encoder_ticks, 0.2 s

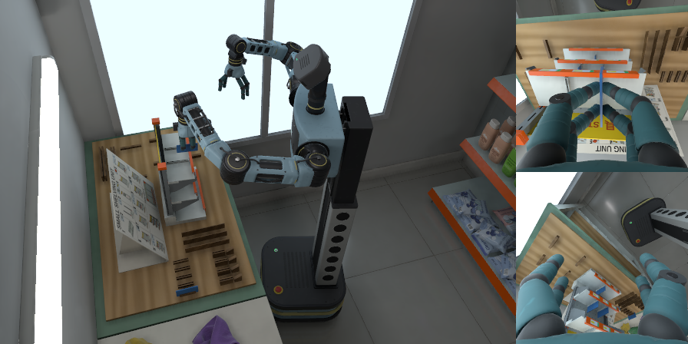R joints -6 82 30 124 100 -108 -116, 357 -363 328, 7 12 -99, -86 50 0, 103, tips 18 -60 131, 19 59 131, -19 59 131, -19 -59 131. L joints 97 11 -77 70 89 -102 -19, 532 14 351, 7 -4 -100, -20 98 -5, 0, tips 18 6 131, 19 -7 131, -19 -7 131, -19 6 130. Torso joints 779. Base. Camera 318 1333 1611, -3 -68 -73, -100 2 2
1978,2978,2391,3453,3187,824,725,103,18,-60,131,19,59,131,-19,59,131,-19,-59,131,3153,2178,1173,2844,3063,890,1829,0,18,6,131,19,-7,131,-19,-7,131,-19,6,130,779,0,0,2048

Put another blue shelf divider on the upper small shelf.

1979,2978,2391,3455,3189,825,727,103,18,-60,131,19,59,132,-19,59,131,-19,-60,131,3147,2132,1163,2799,3042,910,1821,0,18,-10,122,19,16,116,-19,17,116,-19,-16,117,779,0,0,2048
